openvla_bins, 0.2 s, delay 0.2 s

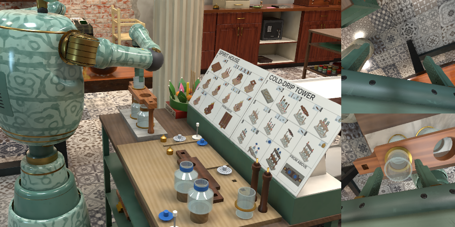R -151 -173 1859, -3 93 38, 34 36 -87, 66. L -567 -321 1994, -2 93 37, -96 -13 26, 110. Base. Camera 1520, 2 -93 -37

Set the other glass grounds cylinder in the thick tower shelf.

128 122 126 128 128 128 152 128 128 128 128 128 128 255 128 128 128
